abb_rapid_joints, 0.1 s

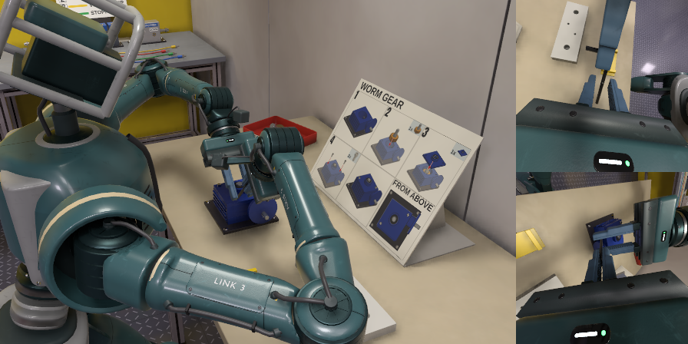R joints 83 46 -64 127 -75 65 -99, 341 -16 177, 1 71 -71, -1 71 71, 4. L joints 99 49 -88 129 -70 50 -15, 335 14 147, -1 -70 -71, -100 2 -1, 24. Torso joints 314. Base. Camera 29 -831 666, 33 82 -47, 92 -38 -2
T_ROB_R: MoveAbsJ [83.0,45.9,-63.9,126.9,-74.8,64.9,-98.9], vmax, fine, tool0;
T_ROB_R: g_MoveTo 4.3;
T_ROB_L: MoveAbsJ [99.1,49.3,-87.9,128.8,-70.0,49.7,-15.0], vmax, fine, tool0;
T_ROB_L: g_MoveTo 23.7;
Set_torso [314.1];
Set_base [0.0,0.0,0.0];

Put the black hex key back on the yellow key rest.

T_ROB_R: g_MoveTo 0.5;
T_ROB_L: g_MoveTo 0.0;
